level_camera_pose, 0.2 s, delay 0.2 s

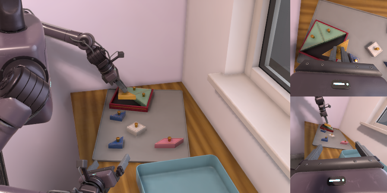R -101 806 990, 30 7 95, 87 -43 -24, 110. L -84 849 1565, 56 82 8, 15 0 -99, 13. Base. Camera 959, 1 49 87, 100 -1 0
R475701498530507595587457476110 L479712641556582508515500401013 B500500500

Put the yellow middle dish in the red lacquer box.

L472716649557582501502500400000
